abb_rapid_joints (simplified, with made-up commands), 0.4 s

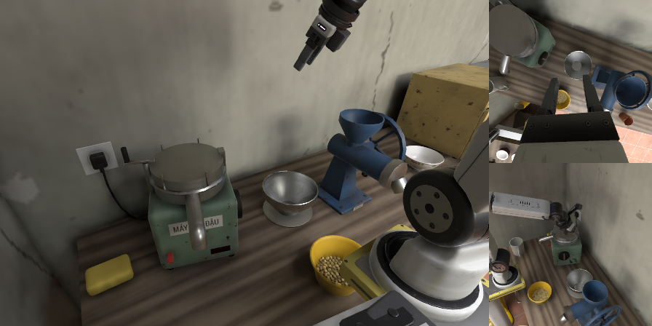R joints 18 -16 121 21 51 128, 467 -59 473, 49 14 -86, 39 -92 8, 38. Camera 40 339 587, 72 -42 -54, -51 -86 0
MoveAbsJ [17.9,-16.4,120.7,21.1,51.2,128.3], v10, fine, tool0;
g_MoveTo 38.0;

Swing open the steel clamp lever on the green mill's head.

MoveAbsJ [-2.4,-9.9,120.6,8.4,40.7,141.3], v300, fine, tool0;
